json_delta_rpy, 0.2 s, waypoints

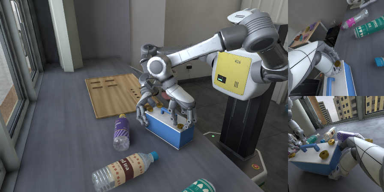R 673 61 40, -17 80 -58, 98 20 0, 85, tips 10 0 134, 26 104 137, 8 98 136, -11 46 60. L 663 229 110, 0 -1 -100, 50 -87 1, 25, tips 15 -30 134, 26 -71 135, 7 -71 135, -11 -44 71. Base. Camera 1076 702 521, -43 -79 -43, -88 48 0

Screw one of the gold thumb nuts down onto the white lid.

{"right": {"position": {"x": 0.1, "y": -0.4, "z": 0.2}, "rotation": {"roll": 0.0, "pitch": -0.1, "yaw": 0.5}, "grip": 0.66, "thumb": {"thumb_x": -6.1, "thumb_y": 31.2, "thumb_z": -1.1}, "index": {"index_x": -0.5, "index_y": -6.2, "index_z": 1.1}, "middle": {"middle_x": -0.7, "middle_y": -19.2, "middle_z": -2.1}, "ring": {"ring_x": 0.0, "ring_y": -0.8, "ring_z": 0.7}}, "left": {"position": {"x": 0.0, "y": -0.3, "z": 0.0}, "rotation": {"roll": 0.0, "pitch": 0.1, "yaw": -0.1}, "grip": 0.16, "thumb": {"thumb_x": 0.3, "thumb_y": -0.2, "thumb_z": 0.2}, "index": {"index_x": 0.1, "index_y": 8.1, "index_z": 0.1}, "middle": {"middle_x": 0.0, "middle_y": 4.0, "middle_z": 0.0}, "ring": {"ring_x": 0.0, "ring_y": 0.0, "ring_z": -0.7}}, "base": {"forward": 0.0, "left": 0.5, "turn_left": 0.0}}
